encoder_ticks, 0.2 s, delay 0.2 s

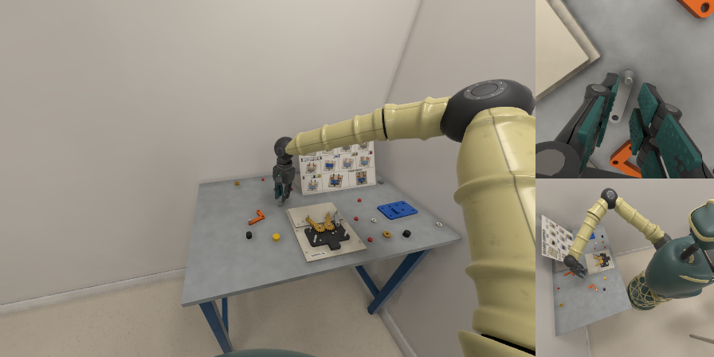R joints 120 22 51 96 118 63 -87, 767 -40 56, 0 0 -100, 58 82 0, 23. Torso joints 560. Base. Camera 139 3 577, 82 3 -57, 4 -100 0
3416,2302,2627,3145,3393,2770,1057,23,560,0,0,2048

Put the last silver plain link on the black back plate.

3409,2297,2622,3159,3378,2751,1076,37,560,0,0,2048
